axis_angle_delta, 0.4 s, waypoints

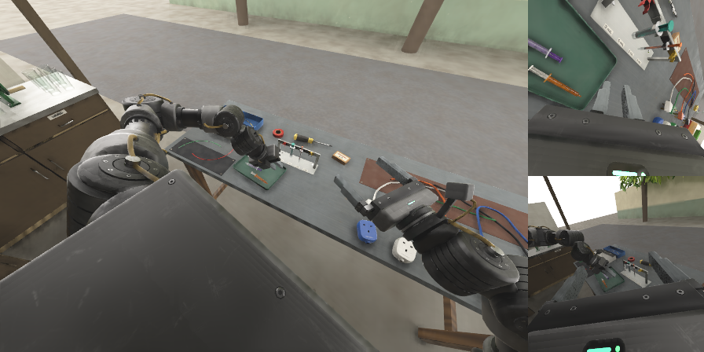R 437 52 329, 41 91 -7, 91 -41 5, 110. L 493 325 89, 51 -26 -82, 44 -74 51, 22. Camera 106 50 635, 45 41 -79, 67 -74 0

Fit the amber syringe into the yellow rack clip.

right position: 0.0 0.0 0.0; rotation: -0.05 0.12 -0.99 0.1
left position: -2.9 2.4 0.4; rotation: -0.68 0.62 0.40 25.6
